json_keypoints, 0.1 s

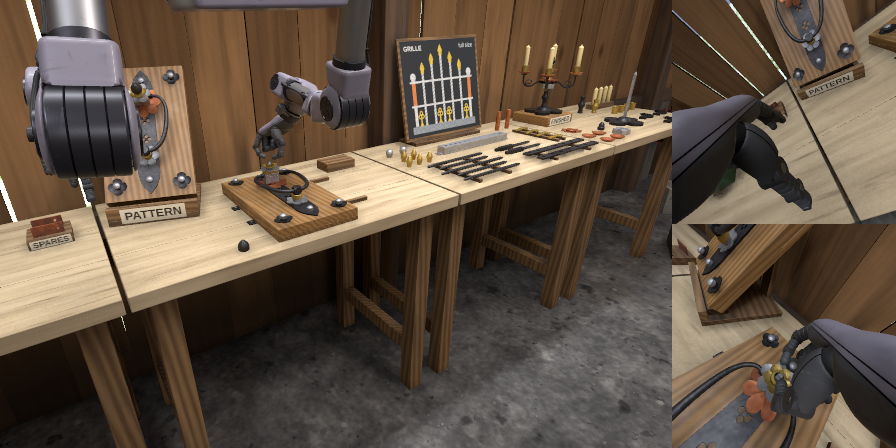R 489 -195 941, -15 20 -97, 91 42 -6, 12, tips 16 27 109, 22 63 110, 5 44 64, -12 42 57, -28 40 52. L 245 299 1033, 0 0 -100, -99 -10 0, 96, tips 15 12 123, 26 -106 124, 5 -106 125, -11 -40 66, -27 -38 59. Base. Camera -703 287 1323, 78 -46 -43, -52 -85 -3
{"right": {"points": [507.6, -218.2, 1057.0, 474.8, -201.3, 941.7, 503.8, -187.8, 939.8], "thumb": [15.5, 26.6, 109.2], "index": [22.3, 62.6, 110.1], "middle": [5.0, 44.5, 64.2], "ring": [-11.7, 42.0, 57.0], "little": [-27.6, 39.7, 52.4]}, "left": {"points": [245.2, 298.8, 1152.6, 187.4, 292.8, 1032.7, 302.8, 304.8, 1032.6], "thumb": [15.3, 12.2, 123.0], "index": [26.0, -105.7, 124.2], "middle": [5.0, -106.3, 125.3], "ring": [-11.3, -39.7, 65.6], "little": [-27.1, -37.7, 59.0]}, "base": [0.0, 0.0, 0.000]}

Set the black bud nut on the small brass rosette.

{"right": {"points": [486.0, -224.4, 1084.4, 452.3, -210.4, 968.7, 484.8, -195.3, 966.6], "thumb": [15.5, 25.6, 108.2], "index": [23.1, 66.2, 110.1], "middle": [5.0, 44.5, 70.2], "ring": [-11.7, 40.0, 64.0], "little": [-26.6, 37.7, 58.4]}, "left": {"points": [245.3, 298.7, 1152.6, 187.6, 292.7, 1032.6, 302.8, 304.7, 1032.6], "thumb": [15.5, 11.9, 122.8], "index": [26.0, -105.4, 124.0], "middle": [5.0, -106.1, 125.0], "ring": [-11.5, -39.7, 65.7], "little": [-27.4, -37.9, 58.9]}, "base": [0.1, -0.1, 0.000]}
